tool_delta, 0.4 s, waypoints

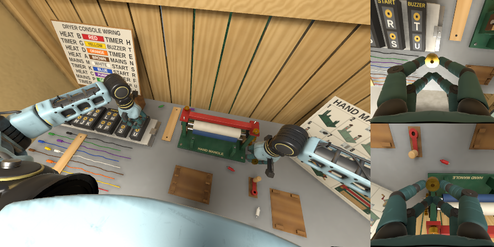R 294 564 203, 3 99 14, -98 0 22, 21, tips 19 -18 131, 19 19 131, -19 6 130, -19 -5 130. L -225 540 355, 0 100 0, 99 0 -16, 20, tips 18 18 131, 19 -19 131, -19 -5 131, -19 6 131. Base. Camera 1549, 0 84 55, 100 0 0

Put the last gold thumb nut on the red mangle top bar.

R386503443499510491485t500507498i500487496m500488495r500512494 L518620451500499502485t500492497i500512496m500514493r500486493 B500500500
